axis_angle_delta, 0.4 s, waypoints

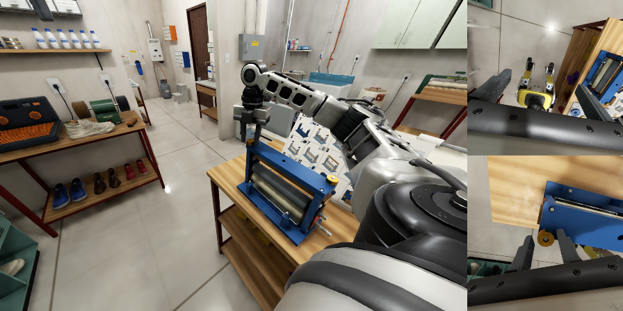R 445 -415 228, 0 1 -100, -93 -37 0, 40. L 403 16 531, 0 0 -100, 0 -100 0, 110. Base. Head -40 34. Camera 108 -57 495, 63 -53 -56, -64 -77 0

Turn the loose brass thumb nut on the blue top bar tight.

right position: -0.1 -0.1 0.0; rotation: 0.01 -0.02 1.00 52.3
base: 0.0 0.0 0.0
